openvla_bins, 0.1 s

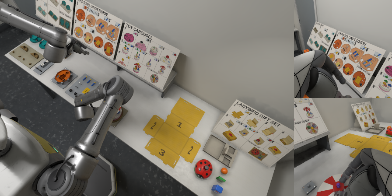R -233 55 1175, 5 -17 98, 99 17 -2, 9, tips 16 33 134, 17 68 136, 7 48 67, -11 47 60. L -338 -265 983, 50 12 86, 49 78 -40, 15, tips 15 -29 134, 16 -73 135, 7 -47 80, -11 -43 71. Base. Camera 2015, 4 -48 -88

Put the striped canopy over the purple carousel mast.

128 128 128 128 128 128 0 129 124 129 128 131 130 128 128 128 128 128 128 128 128 128 128 128 128 36 128 128 128 128 128 128 128 128 128 128 128 128 128 128 128
